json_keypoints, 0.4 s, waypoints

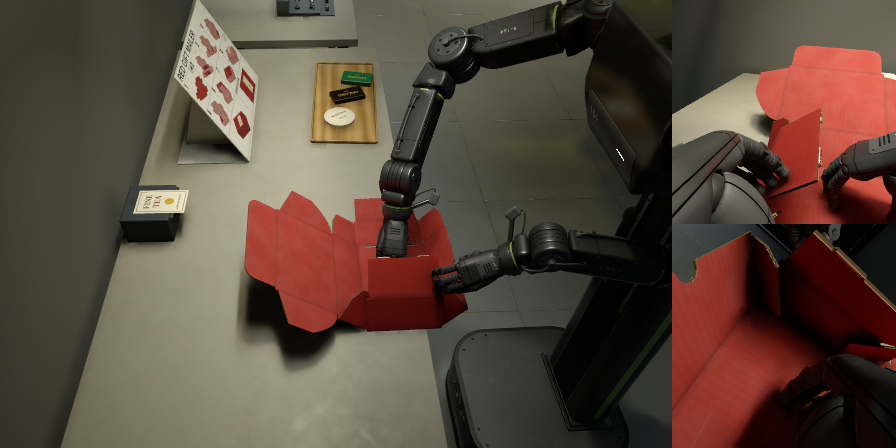R 453 -44 18, -1 -9 -100, 20 97 -9, 61, tips 13 3 105, 18 75 105, 3 77 105, -10 76 102, -23 77 91. L 363 45 109, 35 -59 -73, -86 -51 0, 61, tips 13 -3 104, 18 -76 105, 3 -77 105, -10 -76 102, -24 -77 91. Base. Camera 643 766 991, -5 -69 -72, -100 6 1
{"right": {"points": [454.4, -33.2, 137.6, 444.7, -83.4, 21.8, 461.2, -4.5, 14.5], "thumb": [12.7, 2.9, 104.7], "index": [17.6, 75.4, 105.4], "middle": [3.4, 77.3, 105.0], "ring": [-10.4, 76.3, 102.2], "little": [-23.5, 77.2, 91.0]}, "left": {"points": [321.7, 115.7, 196.7, 328.6, 24.6, 109.0, 398.3, 65.5, 109.2], "thumb": [12.7, -2.8, 104.3], "index": [18.4, -75.6, 105.2], "middle": [3.5, -76.7, 104.8], "ring": [-10.5, -76.2, 102.2], "little": [-23.7, -77.1, 91.0]}, "base": [0.0, 0.0, 0.000]}

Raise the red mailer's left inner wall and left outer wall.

{"right": {"points": [454.5, -32.8, 127.4, 442.6, -87.7, 13.5, 459.3, -7.1, 3.1], "thumb": [12.8, 2.8, 104.7], "index": [17.6, 75.7, 105.4], "middle": [3.3, 80.8, 107.1], "ring": [-10.5, 76.3, 102.2], "little": [-22.7, 77.5, 90.5]}, "left": {"points": [317.3, 156.1, 205.2, 326.7, 59.9, 123.7, 395.6, 100.1, 123.2], "thumb": [12.7, -3.3, 104.3], "index": [17.9, -75.3, 105.2], "middle": [3.3, -75.3, 105.2], "ring": [-10.4, -75.9, 102.2], "little": [-23.5, -77.1, 91.0]}, "base": [0.0, -0.1, 0.000]}
